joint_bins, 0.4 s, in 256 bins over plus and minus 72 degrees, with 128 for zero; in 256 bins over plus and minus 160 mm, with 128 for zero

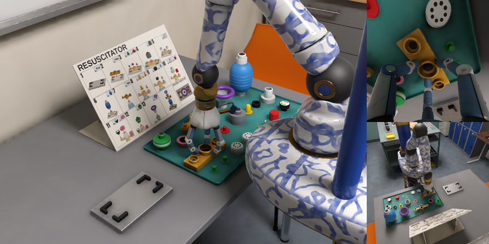R joints -8 37 -1 131 4 12 -116, 390 45 38, 0 1 -100, -50 87 1, 41, tips 0 -28 146, 24 14 147, -25 15 146. Torso joints 522. Base. Camera -248 896 833, 54 -64 -55, -78 -63 -3

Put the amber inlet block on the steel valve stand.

128 126 128 128 128 129 128 42 128 139 121 116 120 116 140 121 116 128 128 128 128
